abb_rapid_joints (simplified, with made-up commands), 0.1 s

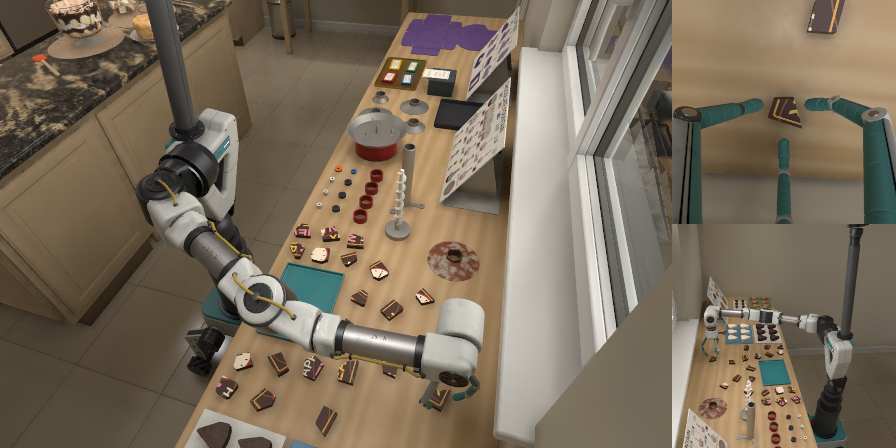R joints 90 32 -66 35 -110 96 118, 760 -344 47, 0 0 -100, 45 89 0, 59, tips 0 -36 200, 31 18 199, -32 18 200. Torso joints 244. Base. Camera 704 -762 1002, -25 65 -72, 95 31 -5
MoveAbsJ [90.2,31.9,-66.1,35.0,-110.4,95.7,117.5], v10, fine, tool0;
g_MoveTo 59.3;
Set_thumb [0.0,-35.9,199.8];
Set_index [31.1,18.0,199.4];
Set_middle [-31.6,18.1,200.0];
Set_torso [244.4];
Set_base [0.0,0.0,0.0];

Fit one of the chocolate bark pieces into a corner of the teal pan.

MoveAbsJ [89.9,31.7,-66.2,34.9,-110.4,95.3,117.5], v20, fine, tool0;
g_MoveTo 59.5;
Set_index [31.2,17.9,199.4];
Set_middle [-31.8,18.1,200.0];
